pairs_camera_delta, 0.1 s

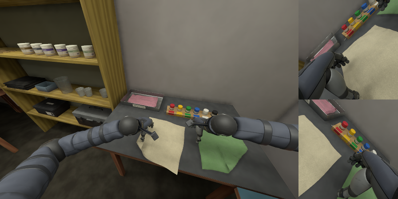R 248 182 538, 0 81 59, 11 -58 80, 80, tips 15 -1 125, 21 94 125, 4 95 125, -13 95 122, -28 96 107. L -10 188 570, 4 75 66, -45 60 -66, 83, tips 13 3 124, 21 -94 126, 4 -94 125, -13 -95 122, -27 -94 107. Base. Camera 534, 0 -81 -58

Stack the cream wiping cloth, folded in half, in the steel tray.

R: position x=-38 y=+9 z=+17 rotation rx=+0.1 ry=-0.1 rz=+0.1 grip=+1 thumb thumb_x=+0 thumb_y=-1 thumb_z=+0 index index_x=+0 index_y=+0 index_z=+0 middle middle_x=+0 middle_y=+0 middle_z=+0 little little_x=+0 little_y=+0 little_z=+0 | L: position x=+30 y=-28 z=+31 rotation rx=-4.5 ry=+0.4 rz=+2.8 grip=-2 thumb thumb_x=+2 thumb_y=-2 thumb_z=+1 middle middle_x=+0 middle_y=+0 middle_z=+0 ring ring_x=+0 ring_y=+0 ring_z=+0 little little_x=-1 little_y=-2 little_z=-1 | base forward=+0 left=+0 turn_left=+0.0
